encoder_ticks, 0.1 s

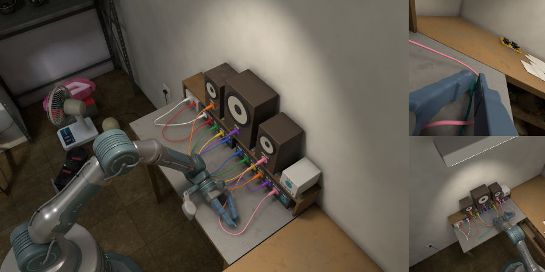R joints -16 49 96 100 -71 135, 667 -55 28, 31 -88 -36, -92 -38 13, 10. Torso joints 23. Base. Camera 456 -517 1167, 16 60 -78, 95 -30 -3
1863,2605,3142,3185,1244,3585,10,23,0,0,2048

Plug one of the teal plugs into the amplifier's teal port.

1872,2545,3158,3188,1243,3581,0,23,0,0,2048
